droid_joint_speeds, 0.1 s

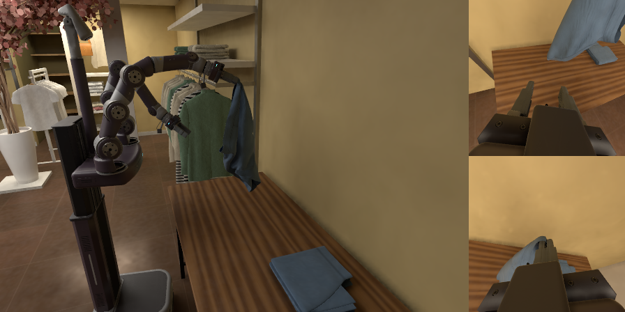R joints -21 20 -1 66 -43 39 10, 645 -60 741, 91 -10 -40, 16 -81 56, 3. L joints 6 -19 30 141 137 28 -154, 398 150 430, 75 -25 -61, -30 -95 2, 51. Torso joints 868. Base. Camera 414 -1397 877, 15 92 -36, 99 -17 -1

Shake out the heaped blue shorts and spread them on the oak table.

[0.04, 0.16, 0.01, -0.18, -0.09, 0.00, 0.45, 0.98, -0.40, 0.00, 0.04, 0.08, 0.66, 0.35, -0.49, 0.49, 0.000, 0.000, 0.000, 0.00]
